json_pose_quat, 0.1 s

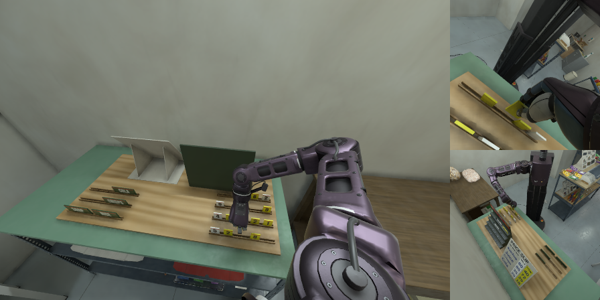R 293 -259 120, 7 -8 -99, -69 71 -10, 0, tips 13 34 105, 20 46 106, 6 47 105, -8 34 48, -18 34 43. Base. Camera 120 -54 683, 63 -46 -63, -59 -81 0
{"arm": {"position": [0.293, -0.259, 0.120], "rotation": [0.016, -0.376, 0.925, -0.050], "gripper": 0.000, "thumb": [0.013, 0.034, 0.105], "index": [0.020, 0.046, 0.106], "middle": [0.006, 0.047, 0.105], "ring": [-0.008, 0.034, 0.048], "little": [-0.018, 0.034, 0.043]}, "base": [0.000, 0.000, 0.000]}

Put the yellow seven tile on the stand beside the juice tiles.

{"arm": {"position": [0.316, -0.258, 0.149], "rotation": [-0.001, -0.293, 0.954, -0.058], "thumb": [0.014, 0.045, 0.101], "index": [0.019, 0.040, 0.103], "middle": [0.005, 0.043, 0.103], "ring": [-0.008, 0.035, 0.048]}}
